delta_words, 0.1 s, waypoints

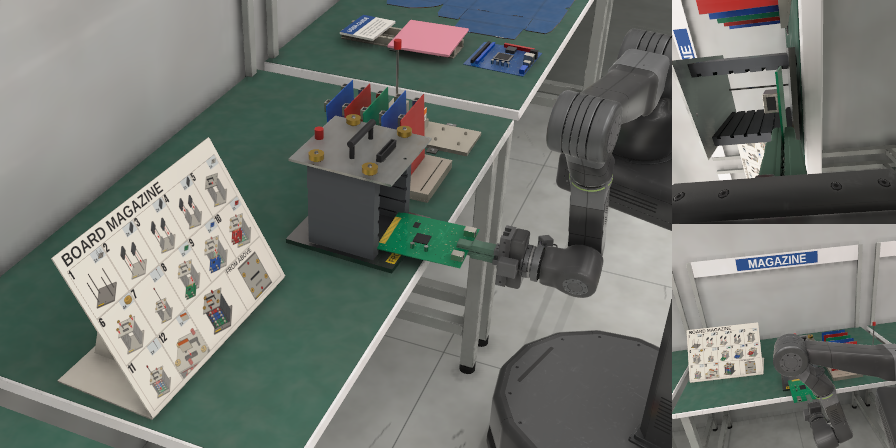R 248 1080 1543, -93 0 38, 0 100 0, 1. Base. Camera 1906, 0 55 83, 100 0 0

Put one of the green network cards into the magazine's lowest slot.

R left 11 up 1 near 5 cw 3 close 1 B500500500
